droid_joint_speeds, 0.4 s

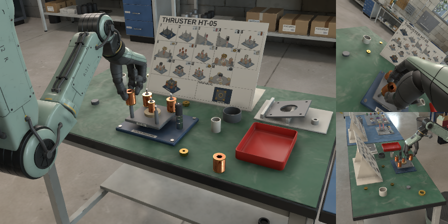R joints -24 -4 127 -5 -85 8, 486 183 130, 1 1 -100, 97 26 2, 24, tips 20 34 148, 31 77 150, 8 77 149, -13 51 68. Torso joints 718. Base. Camera -88 -589 565, 61 64 -47, 71 -71 -5

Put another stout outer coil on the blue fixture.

[0.01, -0.09, -0.18, 0.00, 0.26, 0.02, 0.92, 0.000, 0.000, 0.000, 0.000, 0.000, 0.000, 0.000, 0.000, 0.000, 0.000, 0.000, 0.000, 0.000, 0.000, 0.000, 0.000]
